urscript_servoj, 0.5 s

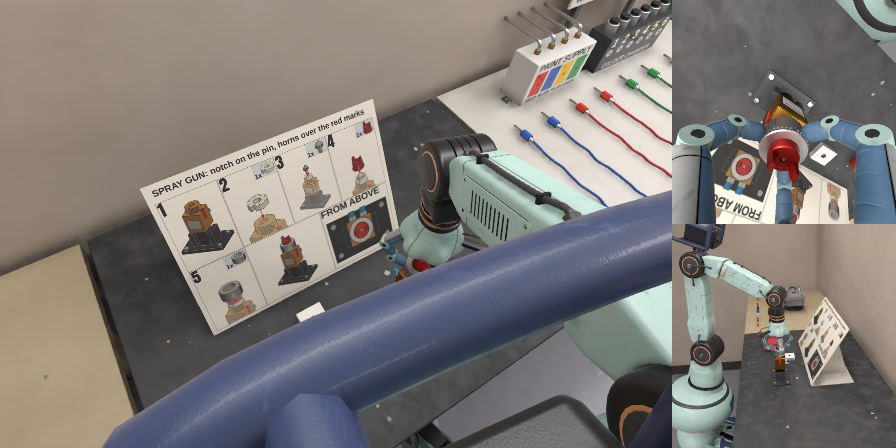R joints 23 -16 123 5 63 -113, 273 -105 140, 0 0 -100, 3 100 0, 43, tips 0 -30 133, 25 14 132, -25 15 132. Torso joints 143. Camera 89 232 772, 44 -37 -82, -61 -79 2
servoj([0.3984, -0.2817, 2.1414, 0.0928, 1.0987, -1.9782])
rq_move(178)
set_thumb([0.000, -0.030, 0.133])
set_index([0.025, 0.014, 0.132])
set_middle([-0.025, 0.015, 0.132])
set_torso([0.143])

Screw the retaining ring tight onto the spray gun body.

servoj([0.3945, -0.2834, 2.1400, 0.0842, 1.1013, -0.9086])
rq_move(205)
set_thumb([0.000, -0.015, 0.125])
set_index([0.004, 0.002, 0.118])
set_middle([-0.003, 0.002, 0.117])
